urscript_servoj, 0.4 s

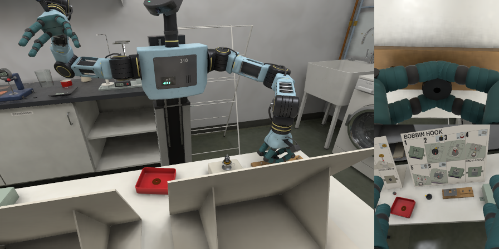R joints 97 120 -33 129 -66 81 -62, 316 -403 445, 86 1 -51, -7 -99 -14, 112, tips 19 -66 131, 19 66 131, -19 66 131, -19 -66 131. L joints 71 46 -76 84 -103 88 -57, 535 258 19, 0 0 -100, -5 -100 0, 0, tips 19 3 107, 19 -3 107, -19 -4 108, -19 4 107. Torso joints 675. Base. Camera 1021 -173 485, -87 20 -46, 25 97 -4
servoj([1.6859, 2.0907, -0.5812, 2.2464, -1.1555, 1.4191, -1.0790]) # right
rq_move(0) # right
set_thumb([0.019, -0.066, 0.131]) # right
set_index([0.019, 0.066, 0.131]) # right
set_middle([-0.019, 0.066, 0.131]) # right
set_ring([-0.019, -0.066, 0.131]) # right
servoj([1.2451, 0.8070, -1.3281, 1.4601, -1.7935, 1.5441, -0.9901]) # left
rq_move(255) # left
set_thumb([0.019, 0.003, 0.107]) # left
set_index([0.019, -0.003, 0.107]) # left
set_middle([-0.019, -0.004, 0.108]) # left
set_ring([-0.019, 0.004, 0.107]) # left
set_torso([0.675])
set_base([0.000, 0.000, 0.0000])

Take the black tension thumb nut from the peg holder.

servoj([1.2573, 0.8094, -1.3220, 1.4652, -1.7859, 1.5610, -0.9886]) # left
set_thumb([0.019, 0.001, 0.105]) # left
set_index([0.019, 0.001, 0.103]) # left
set_middle([-0.019, 0.002, 0.103]) # left
set_ring([-0.019, -0.002, 0.103]) # left
